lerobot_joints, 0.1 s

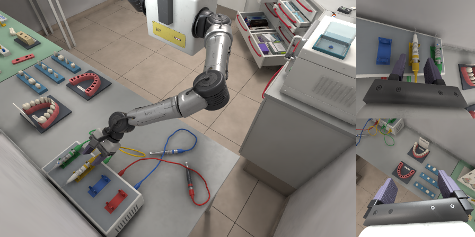R joints 55 117 -33 112 -44 63 -44, 348 -501 1294, 63 41 -66, 67 -72 19, 94. L joints 93 34 -114 85 36 -32 -88, 723 172 976, 79 -22 -58, -10 -97 23, 44. Torso joints 337. Base. Camera 828 646 1688, -49 -38 -79, -63 78 1
{"right_j1.pos": 54.8, "right_j2.pos": 116.9, "right_j3.pos": -33.0, "right_j4.pos": 111.7, "right_j5.pos": -43.6, "right_j6.pos": 63.1, "right_j7.pos": -43.6, "right_grip.pos": 100, "left_j1.pos": 92.5, "left_j2.pos": 34.0, "left_j3.pos": -114.1, "left_j4.pos": 84.9, "left_j5.pos": 35.6, "left_j6.pos": -31.9, "left_j7.pos": -87.9, "left_grip.pos": 46, "t1.pos": 337.3, "forward.pos": 0.0, "left.pos": 0.0, "turn_left.pos": 0.0}

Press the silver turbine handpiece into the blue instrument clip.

{"right_j1.pos": 54.8, "right_j2.pos": 117.0, "right_j3.pos": -33.0, "right_j4.pos": 111.7, "right_j5.pos": -43.6, "right_j6.pos": 63.1, "right_j7.pos": -43.6, "right_grip.pos": 100, "left_j1.pos": 82.2, "left_j2.pos": 44.8, "left_j3.pos": -102.0, "left_j4.pos": 93.0, "left_j5.pos": 17.2, "left_j6.pos": -23.0, "left_j7.pos": -79.1, "left_grip.pos": 53, "t1.pos": 337.2, "forward.pos": 0.1, "left.pos": 0.1, "turn_left.pos": 0.0}
